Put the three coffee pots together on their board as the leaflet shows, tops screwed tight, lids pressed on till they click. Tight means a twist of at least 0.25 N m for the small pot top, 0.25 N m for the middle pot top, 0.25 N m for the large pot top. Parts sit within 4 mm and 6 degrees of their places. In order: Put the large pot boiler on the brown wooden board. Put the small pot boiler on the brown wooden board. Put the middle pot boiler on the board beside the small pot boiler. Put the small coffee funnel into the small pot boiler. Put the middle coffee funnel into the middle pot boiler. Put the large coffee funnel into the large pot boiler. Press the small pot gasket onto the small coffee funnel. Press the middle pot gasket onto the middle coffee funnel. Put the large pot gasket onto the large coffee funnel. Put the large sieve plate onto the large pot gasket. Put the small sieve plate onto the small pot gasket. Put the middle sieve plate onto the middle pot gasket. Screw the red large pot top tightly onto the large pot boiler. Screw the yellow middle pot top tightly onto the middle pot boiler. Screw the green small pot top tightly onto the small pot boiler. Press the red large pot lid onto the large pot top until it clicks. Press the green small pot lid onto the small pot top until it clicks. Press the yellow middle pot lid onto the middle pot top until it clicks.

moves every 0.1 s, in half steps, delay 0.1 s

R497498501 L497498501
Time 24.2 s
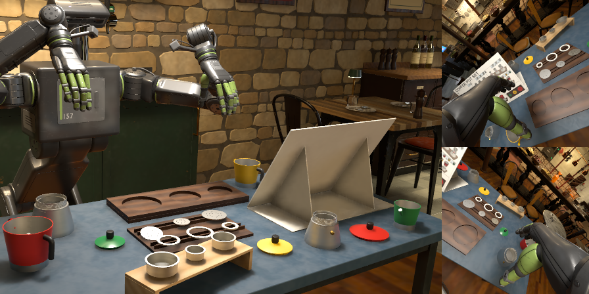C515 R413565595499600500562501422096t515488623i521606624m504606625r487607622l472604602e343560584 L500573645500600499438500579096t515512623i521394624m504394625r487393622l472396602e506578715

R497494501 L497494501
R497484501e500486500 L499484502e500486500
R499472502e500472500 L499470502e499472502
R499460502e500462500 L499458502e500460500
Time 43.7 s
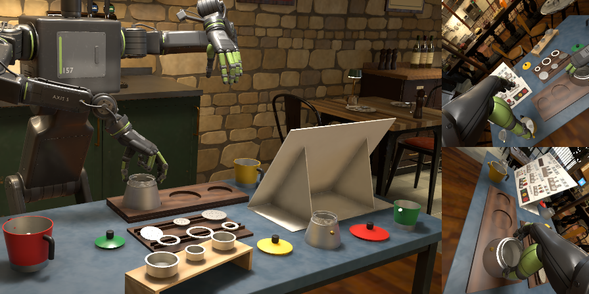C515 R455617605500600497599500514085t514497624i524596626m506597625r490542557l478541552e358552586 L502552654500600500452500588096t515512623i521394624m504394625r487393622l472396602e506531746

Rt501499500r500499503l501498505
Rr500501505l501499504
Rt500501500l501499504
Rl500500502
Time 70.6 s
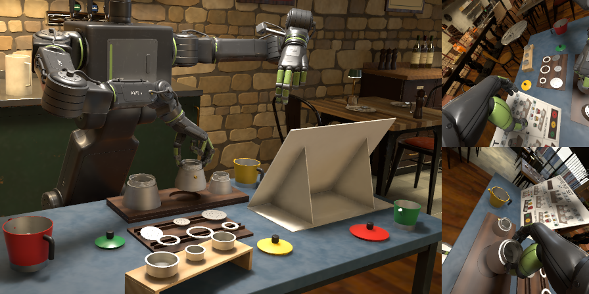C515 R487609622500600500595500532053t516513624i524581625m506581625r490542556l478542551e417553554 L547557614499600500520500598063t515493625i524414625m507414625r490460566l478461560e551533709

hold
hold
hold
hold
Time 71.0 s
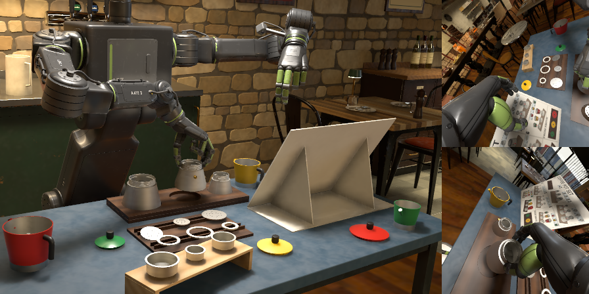C515 R487609622500600500595500532053t516513624i524581625m506581625r490542556l478542551e417553554 L547557614499600500520500598063t515493625i524414625m507414625r490460566l478461560e551533709

R496498499t499515498
hold
hold
hold
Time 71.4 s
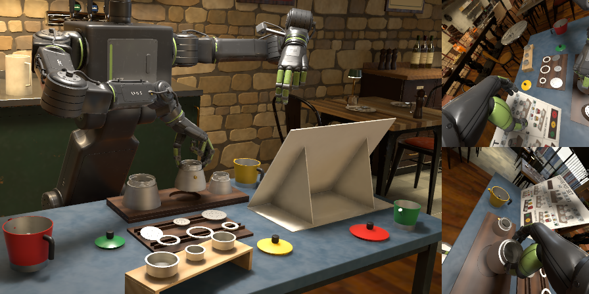C515 R487609622500600500595500532053t515513624i524581625m506581625r490542556l478542551e417553553 L547557614499600500520500598063t515493625i524414625m507414625r490460566l478461560e551533709

R495502502498500499500
R490508503
R484518507499500497500
R480526507499500497500
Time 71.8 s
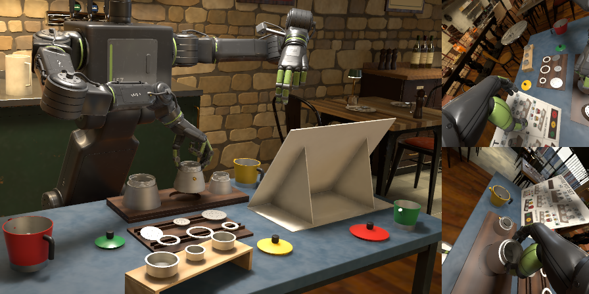C515 R486611622500600499595500532053t515513624i524581625m506581625r490542556l478542551e417554554 L547557614499600500520500598063t515493625i524414625m507414625r490460566l478461560e551533709

R483526506
R488524504498500499500
R493520502
R497516501
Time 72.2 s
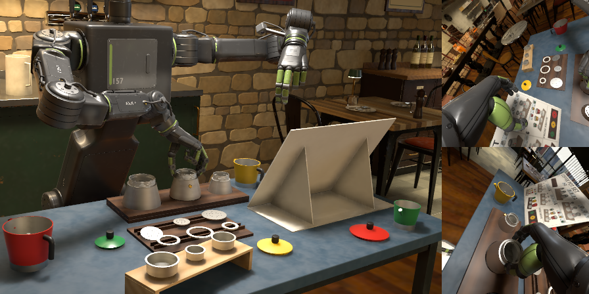C515 R483617623501600498595500532053t515513624i524581625m506581625r490542556l478542551e415559554 L547557614500600500520500598063t515493625i524414625m507414625r490460566l478461560e551533709

R498512499
R497510497t500511499i500495500m500493499
Rt500504500i500498500m500498500
R498500499500502500500t500499500i500501500m500501500
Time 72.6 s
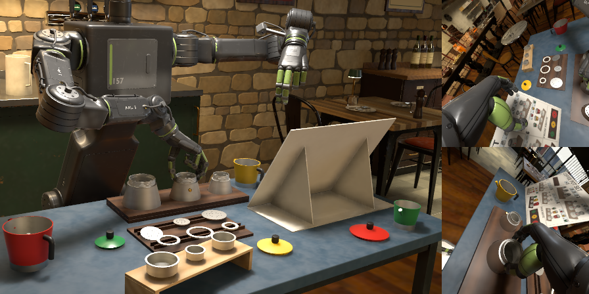C515 R483619623501600498595499532054t516512624i524581625m506581625r490542556l478542551e414561555 L547557614499600500520500598063t515493625i524414625m507414625r490460566l478461560e551533709

R498498499t500497500i500503500m500503500
Rt500495500i500505500m500505500
R496496500t500489500i500511500m500511500r500500503l500498504
R496496500t500491500i500508500m500508500r500499504l500499503
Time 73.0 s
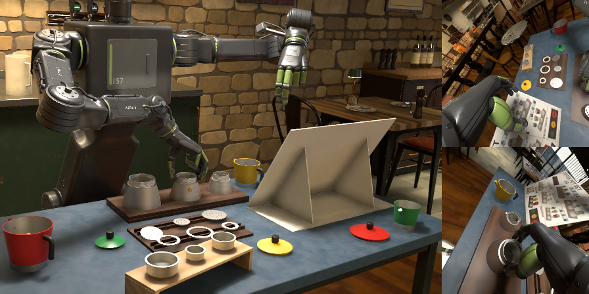C515 R483619623501600498595500531062t515509624i524585626m506585625r490542556l478542551e414561555 L547557614499600500520500598063t515493625i524414625m507414625r490460566l478461560e551533709

R497496501t500495500i500504500m500504500r500498507l501498506
Rr500499504
Rr500500504l500500503
Rr500500502l500500502
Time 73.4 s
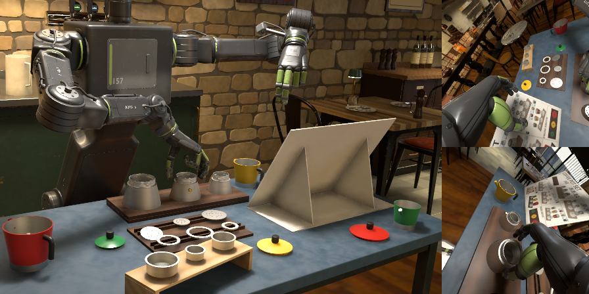C515 R483619623501600498595500531075t515502624i524591626m506591625r490541562l479539557e414561555 L547557614499600500520500598063t515493625i524414625m507414625r490460566l478461560e551533709

Rr500500502l500500502
R498492499r500500502
R497486497r500500502
R499480487501504498500r500499501e495478491
R502476468501508498500t500506500i500495500m500494500r500499501e485474488
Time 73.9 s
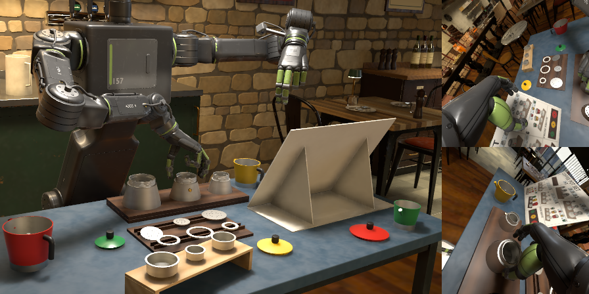C515 R483618623501600498595500531075t515502624i524591626m506591625r490541565l478539559e414560555 L547557614499600500520500598063t515493625i524414625m507414625r490460566l478461560e551533709

R504478439500514500500t500501500i499500500m500499500
R506484414500518500500t500507500i499497500m500497500r500500499
R507490393501522498500t499504500i500496500m500495500r499500500
R509496383501526498500i500490500m500495500
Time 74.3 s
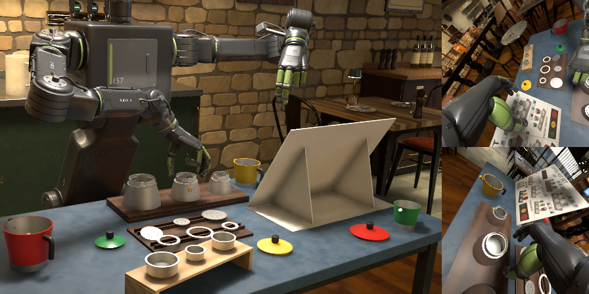C515 R485613608502600498598499520068t516506624i523589626m506588625r490540566l478539559e404554550 L547557614499600500520500598063t515493625i524414625m507414625r490460566l478461560e551533709

R511498378500526500500t500504500i500496500m500495500r500500501e452474485
R511498378500526500500t500504500i500496500m500495500
R511496378501526498500t500504500i500498500
R510496377501526498500t500503500m500498500
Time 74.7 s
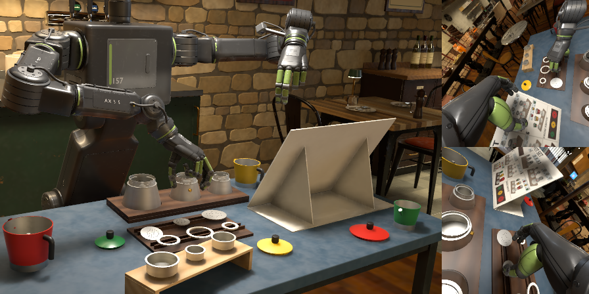C515 R488613581502600499600498500056t515511624i523582626m506581625r490540566l478539559e395550548 L547557614500600500520500598063t515493625i524414625m507414625r490460566l478461560e551533709

R510498377501528498500t501512499i500493499m500495499r500500498l501500498
R510498377499528497500t500503500i500498500m500498500r500500499l501500500e494488498
R511498380498526499500t500499500i500501500m500501500r499500500
R511496380498526499500r500500501
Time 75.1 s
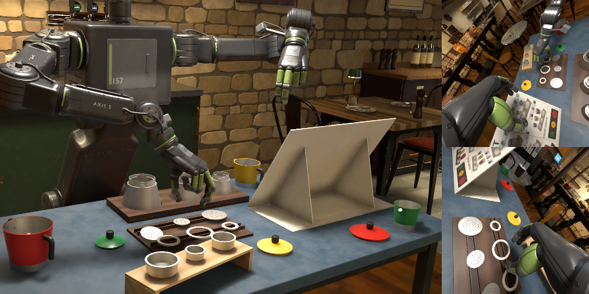C515 R490613557502600499598498482043t516519624i523577625m506577625r490540565l479539558e392548547 L547557614500600500520500598063t515493625i524414625m507414625r490460566l478461560e551533709

R511496380501526498500l500500501
R511498380501526498500
R509500383499526497500
R509502390499526497500e538504506
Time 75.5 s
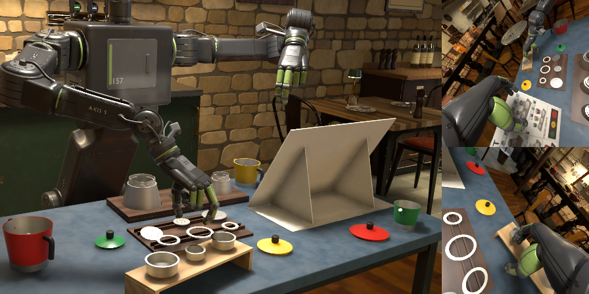C515 R493613527503600499592497461051t515514624i523580625m506580625r490540566l479539560e397548548 L547557614500600500520500598063t515493625i524414625m507414625r490460566l478461560e551533709

R506506412498520499500
R507508438498514499500
R502510467498508499500
R499506487
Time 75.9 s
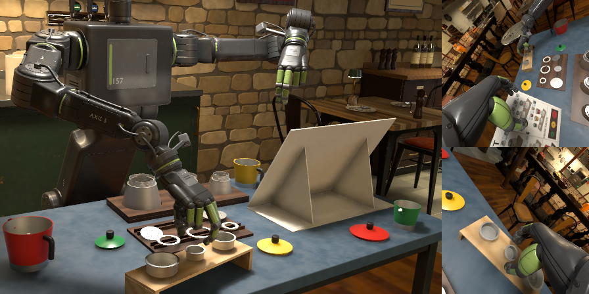C515 R495615509503600499586497448051t515514624i523580625m506580625r490540566l479539560e404550549 L547557614500600500520500598063t515493625i524414625m507414625r490460566l478461560e551533709

R498502499
R497500501
hold
hold
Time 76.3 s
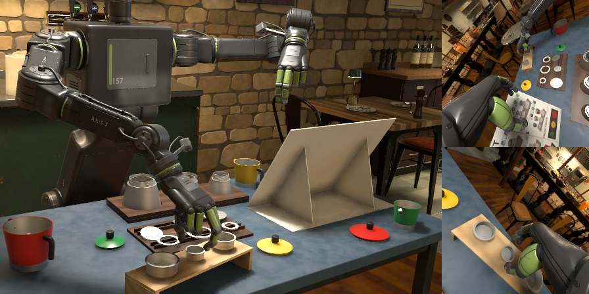C515 R495616508503600498585496448051t515514624i523580625m506580625r490540566l479539560e404550549 L547557614500600500520500598063t515493625i524414625m507414625r490460566l478461560e551533709

hold
hold
hold
R497498503
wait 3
R497502501
R499508504
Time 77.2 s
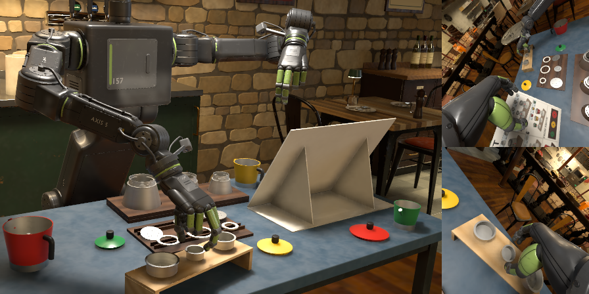C515 R495616508503600498585496448051t515514624i523580625m506580625r490540566l479539560e404550549 L547557614500600500520500598063t515493625i524414625m507414625r490460566l478461560e551533709

R499518504
R499524504
R499520504
R499512504500502500500t500506500i500495500m500495500
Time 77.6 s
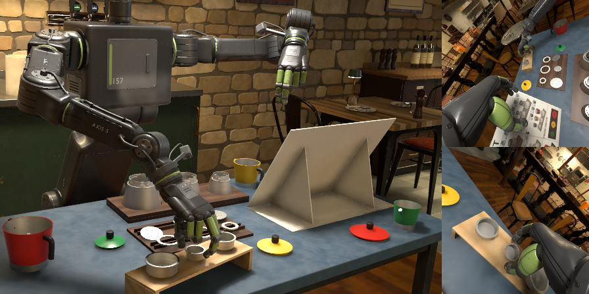C515 R496621509503600498585496448051t515514624i523580625m506580625r490540566l479539560e405552550 L547557614500600500520500598063t515493625i524414625m507414625r490460566l478461560e551533709

R497504501
R497500501501502498500i500495500m500495500
R497498501501504498500t500504500i500495500m500495500
Rt500504500i500495500m500495500
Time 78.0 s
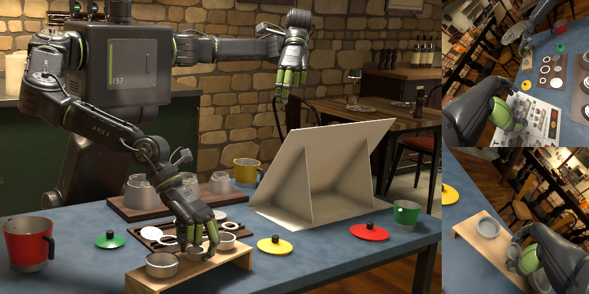C515 R496622509504600498584496446040t515520624i523574626m506575625r490540566l479539560e405554550 L547557614500600500520500598063t515493625i524414625m507414625r490460566l478461560e551533709

R497496501t500504500i500495500m500495500
Rt500504500i500495500m500495500
Rt500499500i500494500m500495500
Rt500502500i500499500m500499500
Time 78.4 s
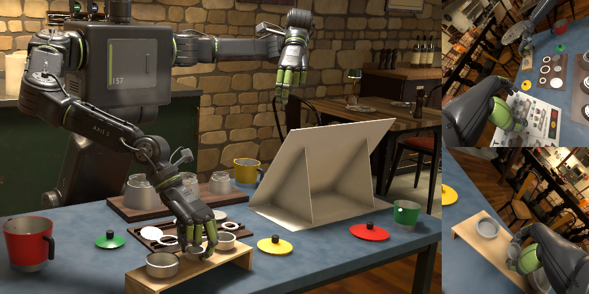C515 R496622509503600498584496446033t515522625i524570626m506570626r490540566l479539560e405553550 L547557614500600500520500598063t515493625i524414625m507414625r490460566l478461560e551533709

R497496501t500504499r500500498l500500499
R497492501l500500498
R497484503t500506499i500498499m500498499r500500497
R497474507t500504499i500497499r500501498l500500498
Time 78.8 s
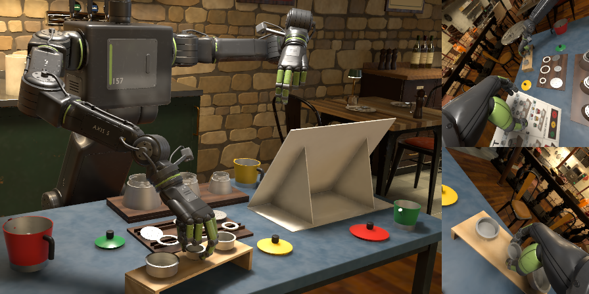C515 R496621509504600498584496446033t515523624i524570626m506571626r490540564l479539558e405553550 L547557614499600500520500598063t515493625i524414625m507414625r490460566l478461560e551533709

R498468516500498500500
R500468539500492500500e492478493
R504472566500488500500
R506480595500482500500
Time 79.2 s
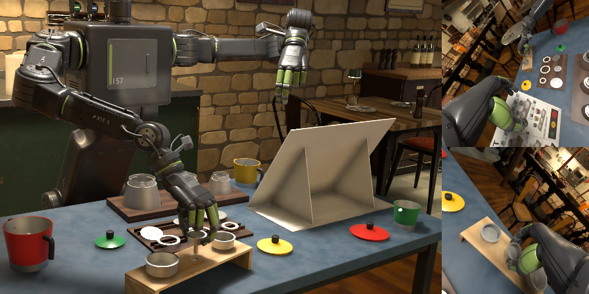C515 R496615515504600498586496449032t515523624i524569625m506570625r490541563l478539557e403549549 L547557614499600500520500598063t515493625i524414625m507414625r490460566l478461560e551533709

R507488612500478500500
R510494622500476500500
R509496626499474502500
R510496627502474501500e516498502
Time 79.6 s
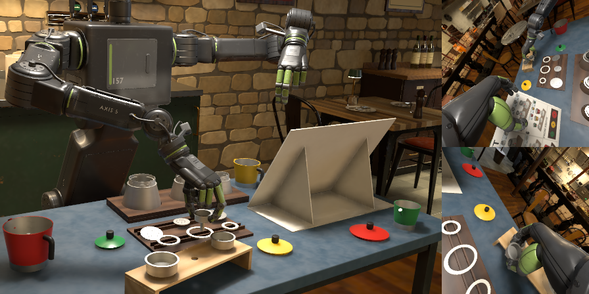C515 R499613539504600498593496464032t515522624i524569625m506570625r490541563l478539557e399548548 L547557614499600500520500598063t515493625i524414625m507414625r490460566l478461560e551533709

R510496627502476501500
R509494626500476500500
R509494626500474500500
R509494624502474501500
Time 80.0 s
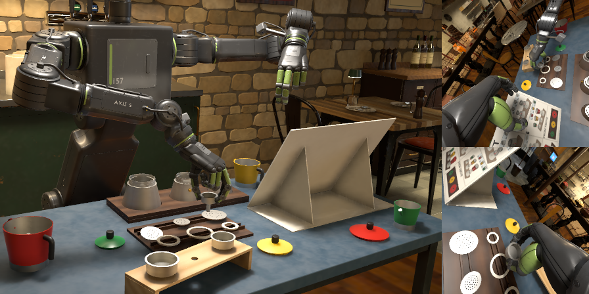C515 R501612567504600499598496482032t515522624i524569625m506570625r490541563l478539557e403549549 L547557614499600500520500598063t515493625i524414625m507414625r490460566l478461560e551533709

R511494625502476501500e552508516
R510494627500476500500e555506517
R509496626500476500500e558506521
R509496626501474498500t501504500e561510526
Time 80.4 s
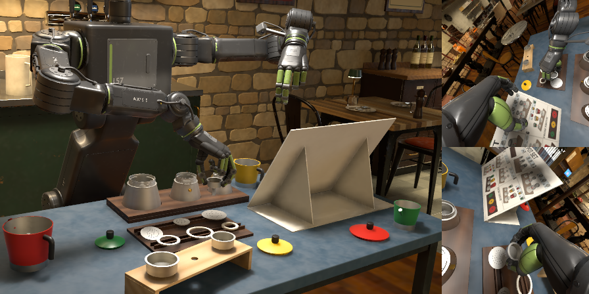C515 R504612594504600500600496501032t515522624i524569625m506570625r490541563l478539557e413550552 L547557614499600500520500598063t515493625i524414625m507414625r490460566l478461560e551533709

R509494626501474498500e568510535
R509494626502476501500
R508496621502476501500
R507502608500478500500
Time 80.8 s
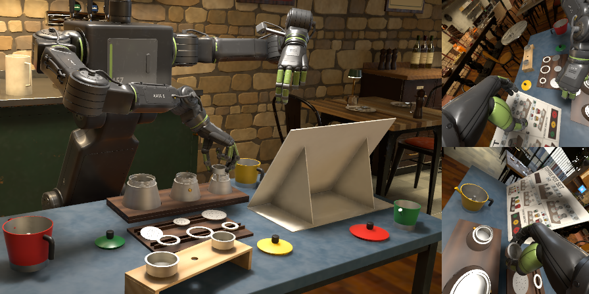C515 R507611625504600501597496522032t515522624i524569625m506570625r490541563l478539557e432553562 L547557614500600500520500598063t515493625i524414625m507414625r490460566l478461560e551533709

R506508588500482500500
R502514561501488498500
R499520534501494498500
R499518514
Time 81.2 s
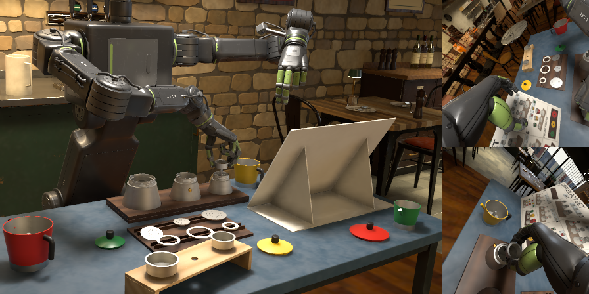C515 R508613639504600501595496531032t516522624i524569625m506570625r490541563l478539557e439556568 L547557614499600500520500598063t515493625i524414625m507414625r490460566l478461560e551533709

R499512504
hold
R496500499
Re503492499
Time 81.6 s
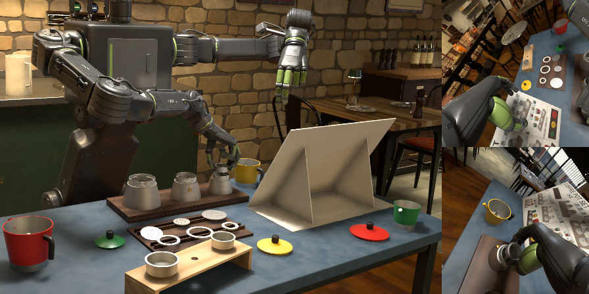C515 R509616640504600501595496531032t516522624i524569625m506570625r490541563l478539557e439559569 L547557614500600500520500598063t515493625i524414625m507414625r490460566l478461560e551533708

hold
hold
hold
R497500501
R497502501498500499500
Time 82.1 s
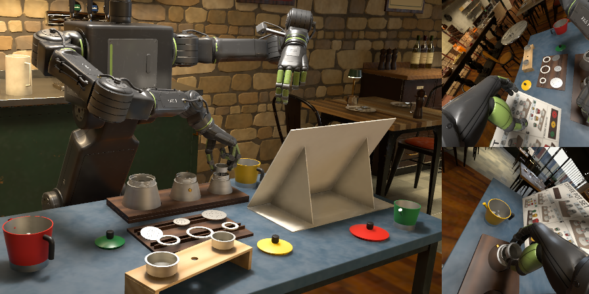C515 R509616640504600501595496531032t516522624i524569625m506570625r490541563l478539557e439558569 L547557614499600500520500598063t515493625i524414625m507414625r490460566l478461560e551533709

R497506503497500501500
R497508503497500501500
R496508500
R494506498
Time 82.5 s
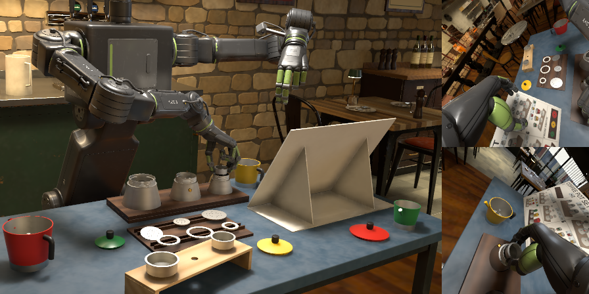C515 R508618640503600500595497532032t516522624i524569625m506570625r490541563l478539557e440558570 L547557614499600500520500598063t515493625i524414625m507414625r490460566l478461560e551533709

R494504498
R496502500
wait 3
R496500500
R496496500
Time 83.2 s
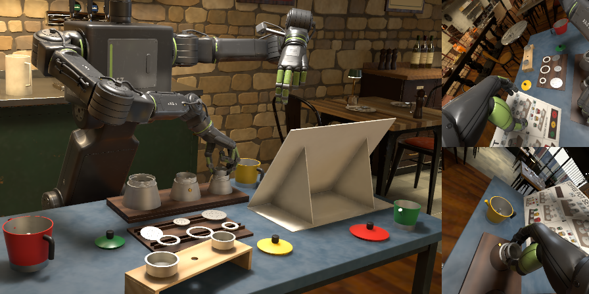C515 R508619640504600500595497532032t516522624i524569625m506570625r490541563l478539557e440559570 L547557614499600500520500598063t515493625i524414625m507414625r490460566l478461560e551533708

R496490500
R497486501
R498488499
R497490501
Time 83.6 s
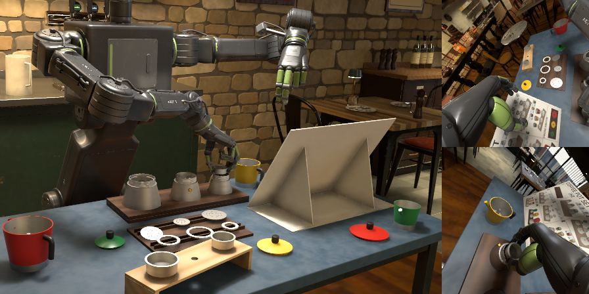C515 R508617640503600500595497531032t516522624i524569625m506570625r490541563l478539557e440558570 L547557614499600500520500598063t515493625i524414625m507414625r490460566l478461560e551533709

hold
R497496501
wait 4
R498500499
R500504500498500499500
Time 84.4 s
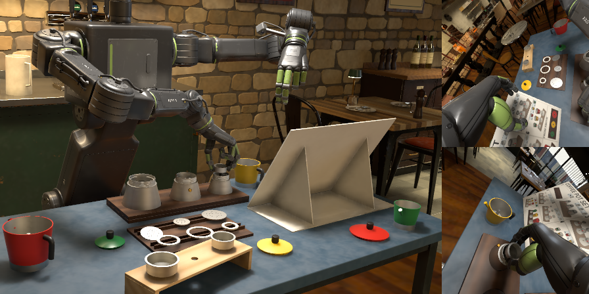C515 R508617640503600500595497532032t516522624i524569625m506570625r490541563l478539557e440558570 L547557614499600500520500598063t515493625i524414625m507414625r490460566l478461560e551533709

R500508500
R498508499
R496506499
hold
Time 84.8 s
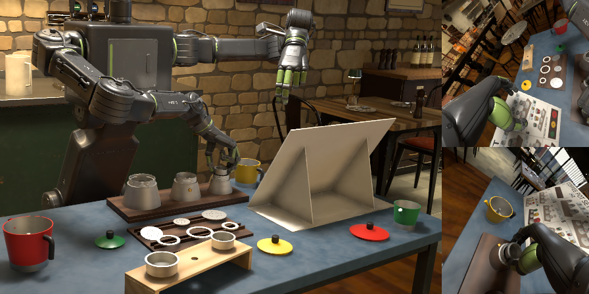C515 R508618640503600499595497532032t516522624i524569625m506570625r490541563l478539557e440559570 L547557614499600500520500598063t515493625i524414625m507414625r490460566l478461560e551533709

R496502500
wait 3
R496500500
R494500500
hold
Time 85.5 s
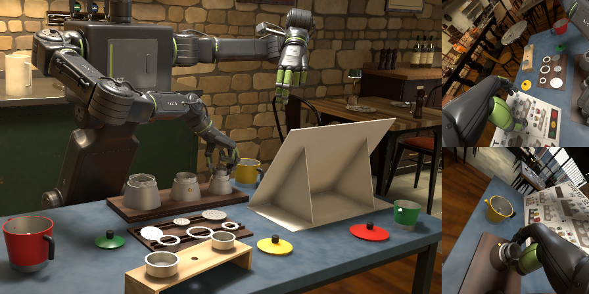C515 R508619640504600499595497532032t516523624i524569625m506570625r490541563l478539557e440559570 L547557614499600500520500598063t515493625i524414625m507414625r490460566l478461560e551533709

Rt500503500i500498500
Rt500501500i500499500m500499500
R496500500499502502500t500499500i500501500m500501500
Rt500497500i500503500m500503500
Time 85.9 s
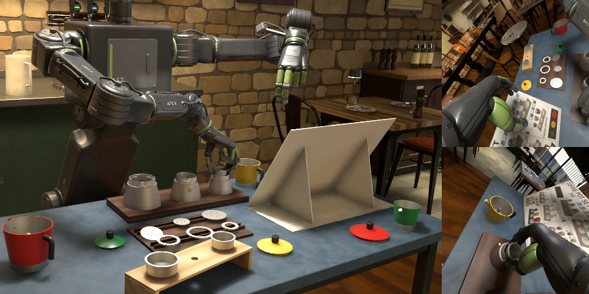C515 R508619640504600499595497531033t515522625i524569625m506570625r490541563l478539557e440559570 L547557614499600500520500598063t515493625i524414625m507414625r490460566l478461560e551533709

R497498501t500495500i500505500m500506500
R497496501t500488500i500514500m500512500r500500502l500500501
Rt500491500i500516500l500500502
Ri500509500
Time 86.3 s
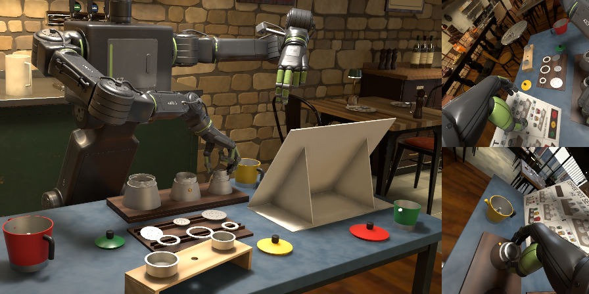C515 R508618640503600499595498531054t515512625i524582625m506581626r490541564l478539558e440559570 L547557614499600500520500598063t515493625i524414625m507414625r490460566l478461560e551533709

Ri500501500r500500502
Rr500499501l501500501
hold
R498496499
R499492497
R497488490
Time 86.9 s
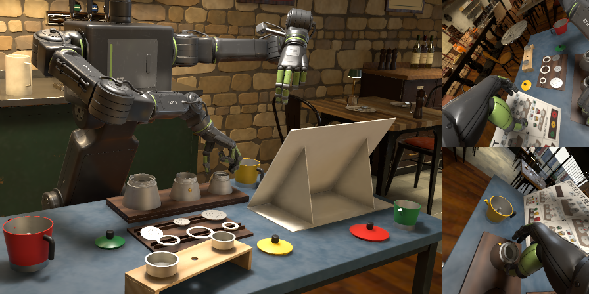C515 R508618640503600499595498531058t515511625i524583625m506583625r490540566l479539559e440559570 L547557614499600500520500598063t515493625i524414625m507414625r490460566l478461560e551533709

R496486473500504500500
R498484450501510498500t500497500i500503500m500503500
R498486422501514498500e464480465
R499490399500518500500
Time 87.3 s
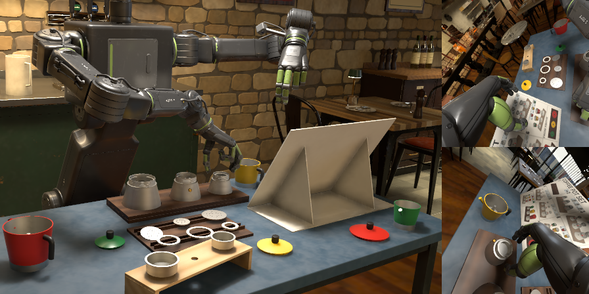C515 R508615632503600499597497526060t515509625i524584625m506584625r490540566l479539559e434556564 L547557614499600500520500598063t515493625i524414625m507414625r490460566l478461560e551533708

R500494386500520500500
R500494384500520500500
R501494382500520500500
R501494382500520500500e455482474
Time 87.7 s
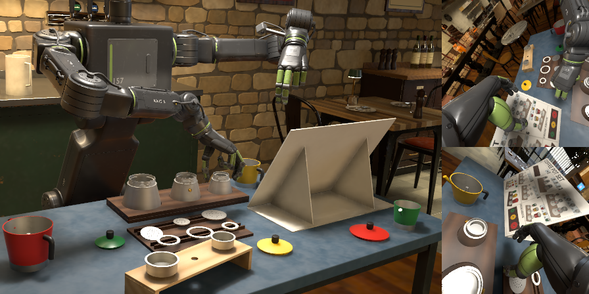C515 R508615610503600499599497513063t515508625i524586625m506586625r490540566l479539559e425553558 L547557614499600500520500598063t515493625i524414625m507414625r490460566l478461560e551533709

R499496382500520500500e458480477
R499496382500520500500e462482481
R499494382501520498500e467488485
R501494382501520498500e472492489
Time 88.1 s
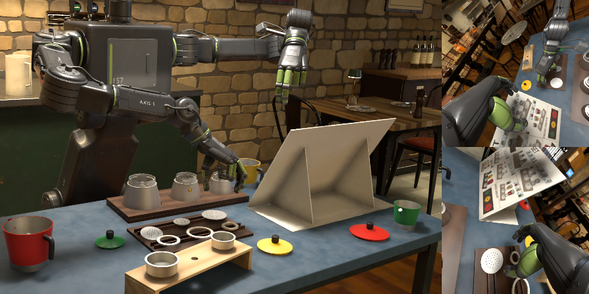C515 R509614584503600499600497498063t515508625i524586625m506586625r490540566l479539559e416550552 L547557614500600500520500598063t515493625i524414625m507414625r490460566l478461560e551533709

R500494384500520500500e481492493
R499494383500520500500e487494495
R499494382500520500500e494496498
R501494382500520500500e502494501
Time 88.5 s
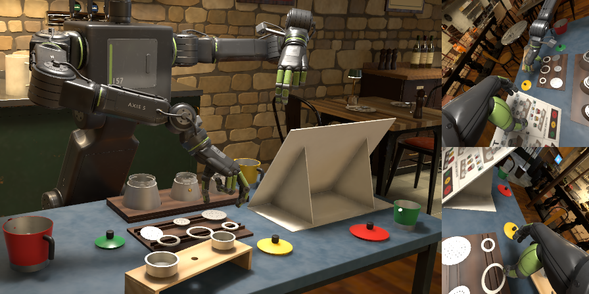C515 R509613558503600499598497483063t515508625i524586625m506586625r490540566l479539559e410548550 L547557614500600500520500598063t515493625i524414625m507414625r490460566l478461560e551533709

R501496389499520497500
R500500397499518497500
R498502418500516500500
R497506441500512500500
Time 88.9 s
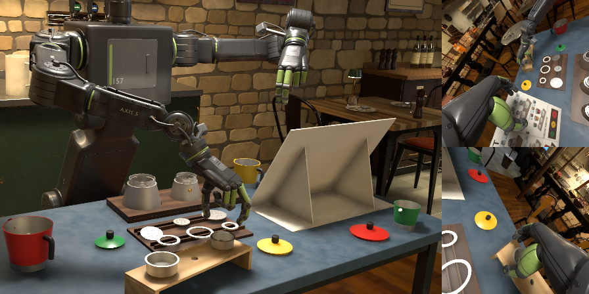C515 R510613533503600499595497469063t515508625i524586625m506586625r490540566l479539559e412548551 L547557614500600500520500598063t515493625i524414625m507414625r490460566l478461560e551533709

R498510467
R498508488498502499500
R496504499
hold
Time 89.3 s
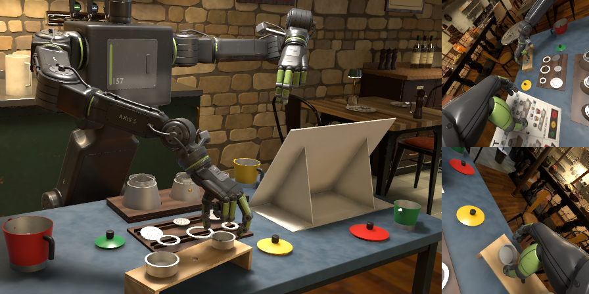C515 R510615524503600499593497464063t515508625i524586625m506586625r490540566l479539559e414550552 L547557614499600500520500598063t515493625i524414625m507414625r490460566l478461560e551533709

R496498500
hold
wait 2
R497502501
R497508501
